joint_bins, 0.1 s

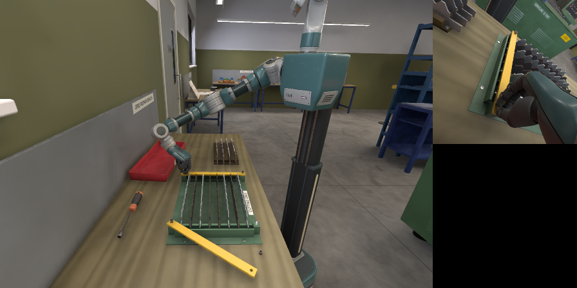R joints 55 30 -62 43 89 -98 -134, 534 -240 59, 2 -1 -100, -77 63 -2, 0, tips 17 39 124, 23 54 125, 5 52 125, -10 43 56, -22 42 51. Torso joints 879. Base. Camera 842 574 553, -48 -79 -38, -86 51 2

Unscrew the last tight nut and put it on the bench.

133 122 117 126 119 121 101 0 128 128 128 128 128 128 128 128 128 128 128 128 128 128 128 128 128 128 128
